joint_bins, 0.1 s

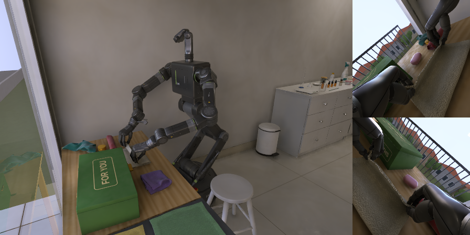R joints 61 14 -91 76 15 -51 73, 563 21 746, 17 4 -98, 95 26 18, 1, tips 16 41 123, 21 57 125, 4 57 124, -12 53 122, -28 55 109. L joints 44 44 -61 72 86 -25 -32, 578 233 744, 21 -16 -96, -77 58 -26, 0, tips 14 -45 122, 18 -56 126, 3 -54 123, -12 -49 122, -27 -51 109. Torso joints 297. Base. Camera 1001 1274 1419, -53 -77 -35, -82 57 -1

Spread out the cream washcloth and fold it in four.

127 127 128 125 127 130 128 0 128 128 128 128 128 128 128 128 128 128 128 128 128 128 128 128 126 129 125 130 128 124 0 128 128 128 128 128 128 128 128 128 128 128 128 128 128 128 128 128 128 128
